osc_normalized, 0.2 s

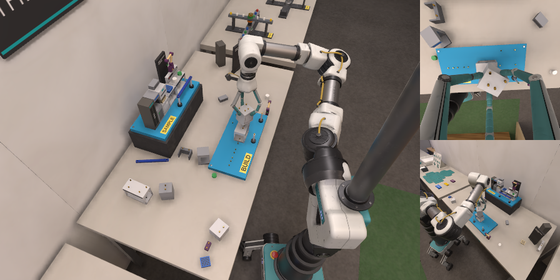R 286 -506 186, 0 0 -100, -77 -63 0, 50, tips 0 -24 198, 30 17 199, -31 16 199. Base. Camera 359 336 1084, 6 -60 -80, -100 -6 -3

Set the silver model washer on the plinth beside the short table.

[0.065, 0.196, 0.026, -0.004, 0.000, 0.446, 0.60, 0.000, 0.000, 0.000, 0.000, 0.000, 0.000, 0.000, 0.000, 0.000, 0.000, 0.000, 0.000]
